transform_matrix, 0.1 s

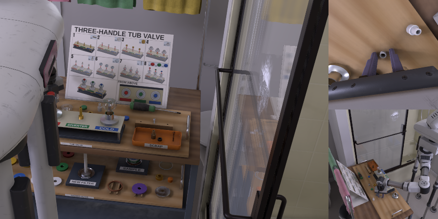R 720 -62 864, 0 0 -100, 71 -71 0, 30. Base. Camera -644 -339 1700, 85 -10 -52, -8 -99 7
matrix: 0.707 0.707 -0.002 0.720 0.707 -0.707 0.002 -0.062 0.000 -0.003 -1.000 0.864; gripper: 0.030
base: 0.000 0.000 0.000

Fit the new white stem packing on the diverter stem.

matrix: 0.707 0.707 -0.004 0.720 0.707 -0.707 0.002 -0.062 -0.001 -0.005 -1.000 0.863; gripper: 0.027
